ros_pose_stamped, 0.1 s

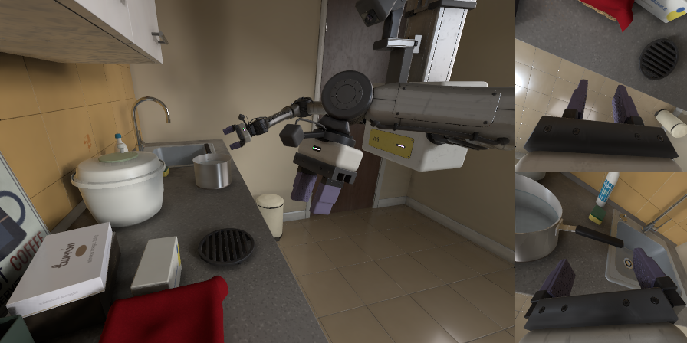R 630 -459 160, 94 1 -33, 22 -77 60, 94. L 576 381 224, 33 9 -94, 27 -96 0, 42. Base. Camera 742 707 407, -20 -92 -34, -98 22 -1
right_pose: {position: {x: 0.6305, y: -0.4586, z: 0.1596}, orientation: {x: 0.766, y: 0.279, z: 0.546, w: 0.193}}
right_gripper: {position: 0.0940}
left_pose: {position: {x: 0.5759, y: 0.3806, z: 0.2243}, orientation: {x: -0.976, y: -0.132, z: -0.171, w: 0.024}}
left_gripper: {position: 0.0416}
base: {forward: 0.0000, left: 0.0000, turn_left: 0.000}

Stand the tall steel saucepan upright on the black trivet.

right_pose: {position: {x: 0.6480, y: -0.4610, z: 0.1476}, orientation: {x: 0.712, y: 0.309, z: 0.594, w: 0.212}}
left_pose: {position: {x: 0.5763, y: 0.3807, z: 0.2243}, orientation: {x: -0.976, y: -0.132, z: -0.171, w: 0.024}}
base: {forward: 0.0000, left: 0.0002, turn_left: 0.000}
